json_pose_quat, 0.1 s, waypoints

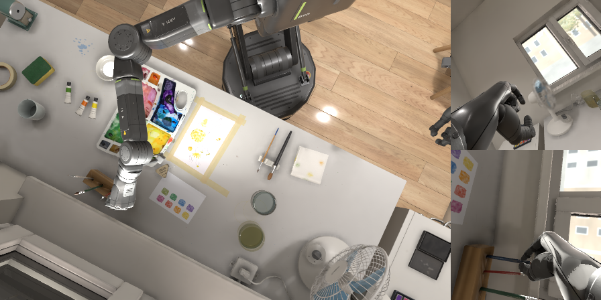R 424 -772 160, -2 -77 -64, 100 -7 5, 0, tips 15 37 124, 17 54 125, 6 45 63, -10 43 56, -22 42 51. L 550 155 322, 49 -60 -63, -47 43 -77, 15, tips 17 -26 106, 17 -68 108, 6 -44 75, -10 -40 66, -22 -39 59. Camera 463 -409 1149, -8 3 -100, 31 95 0
{"right": {"position": [0.424, -0.772, 0.160], "rotation": [0.307, 0.670, 0.609, -0.293], "gripper": 0.000, "thumb": [0.015, 0.037, 0.124], "index": [0.017, 0.054, 0.125], "middle": [0.006, 0.045, 0.063], "ring": [-0.010, 0.043, 0.056], "little": [-0.022, 0.042, 0.051]}, "left": {"position": [0.550, 0.155, 0.322], "rotation": [0.127, -0.342, 0.835, -0.412], "gripper": 0.015, "thumb": [0.017, -0.026, 0.106], "index": [0.017, -0.068, 0.108], "middle": [0.006, -0.044, 0.075], "ring": [-0.010, -0.040, 0.066], "little": [-0.022, -0.039, 0.059]}}

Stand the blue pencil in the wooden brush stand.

{"right": {"position": [0.423, -0.777, 0.140], "thumb": [0.019, 0.053, 0.119], "index": [0.019, 0.038, 0.119], "little": [-0.021, 0.041, 0.052]}, "left": {"position": [0.549, 0.156, 0.322], "thumb": [0.017, -0.027, 0.106], "middle": [0.007, -0.044, 0.074], "ring": [-0.010, -0.041, 0.064], "little": [-0.021, -0.039, 0.059]}}
